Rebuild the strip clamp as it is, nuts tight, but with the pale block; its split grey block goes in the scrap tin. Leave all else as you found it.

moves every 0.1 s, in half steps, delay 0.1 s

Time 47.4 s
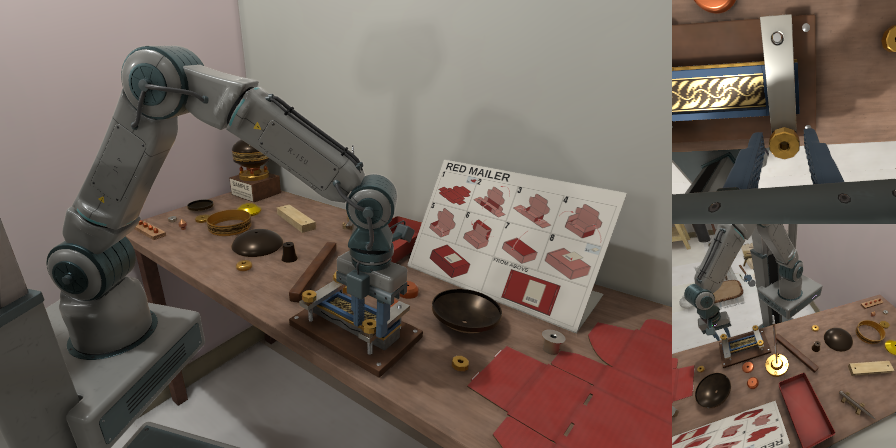C524 R513615400500600500569500428037e438513414

R500498500498610499500
R500500500500610500500
R499502502500610500500e505502520
R498500499500612500500
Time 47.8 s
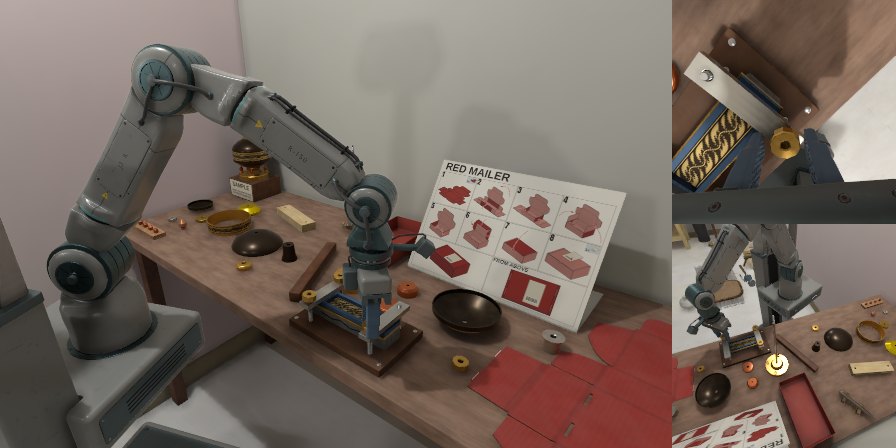C524 R513615400500600500499500400037e439513420

R500500500499612502500
R500500500499612502500
R500500500498610499500
R498500499498610499500
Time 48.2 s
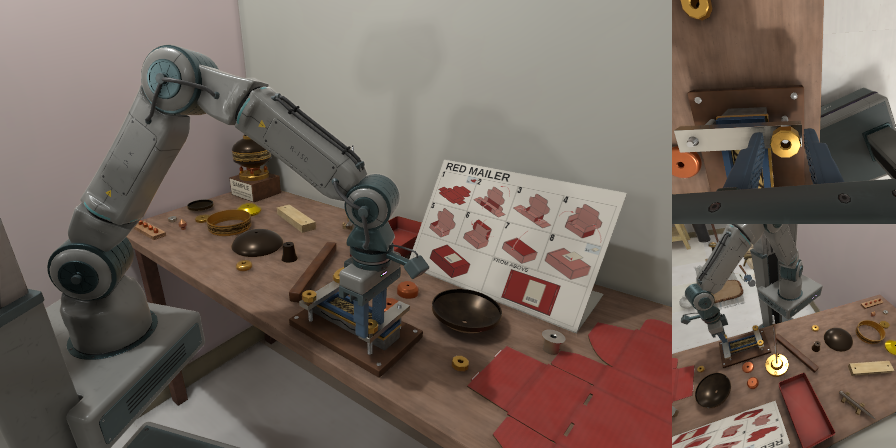C524 R513615400500600500429500429037e440514424

R499500502498610499500
R500500500500612500500
R500500500500612500500
R501500498500612500500
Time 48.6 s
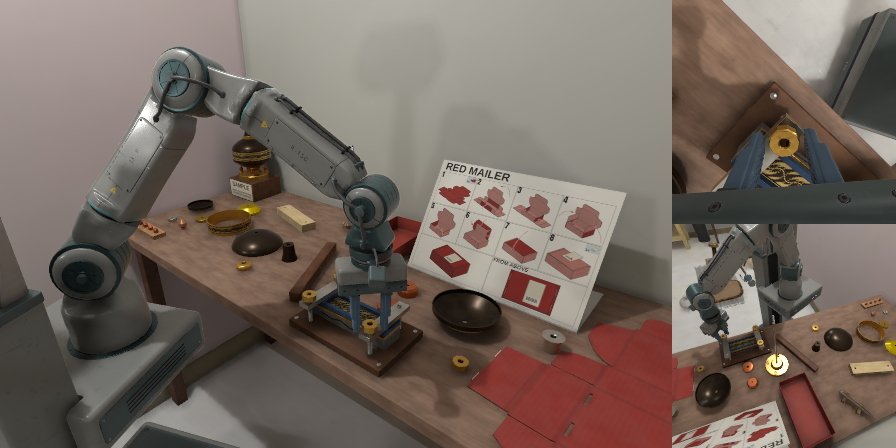C524 R513615400500600500400500498037e441516431

R500500500498588499500
R500500500498546499500
hold
hold
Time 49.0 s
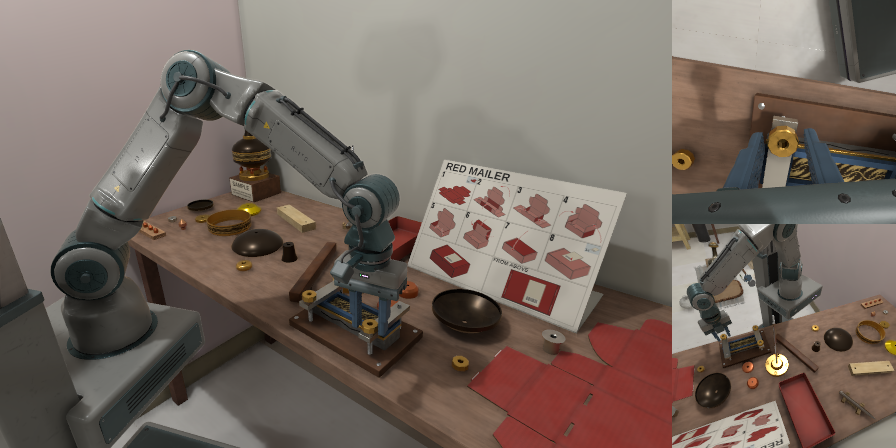C524 R513615400500600500411500546037e443517436

hold
hold
R499500498500500500463
hold
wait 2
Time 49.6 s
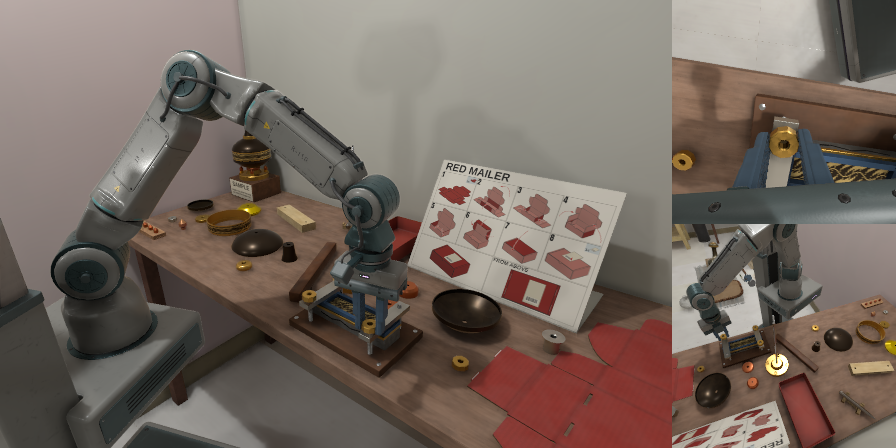C524 R513615400500600500411500546027e443517436

R500500500500492500500
R500500500500456500500
R500500500502418501500
R500500500502394501500
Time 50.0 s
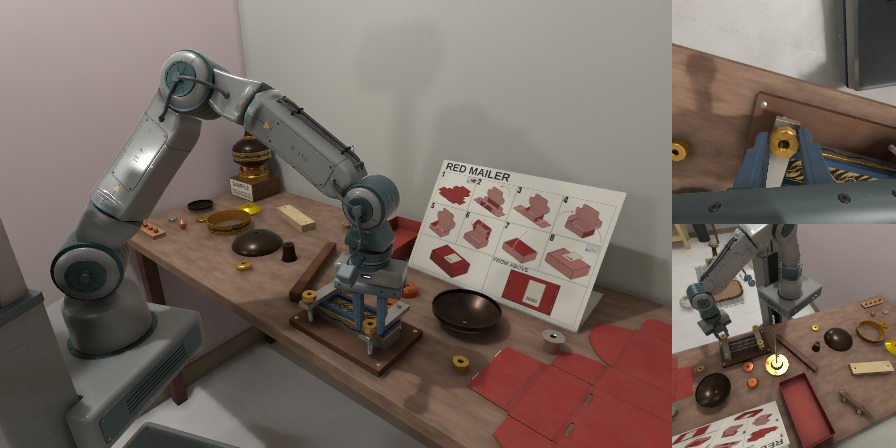C524 R513615400500600500404500529026e442517435

R500500500502390501500
R500500500502388501500
R500500500502388501500
R500500500502388501500
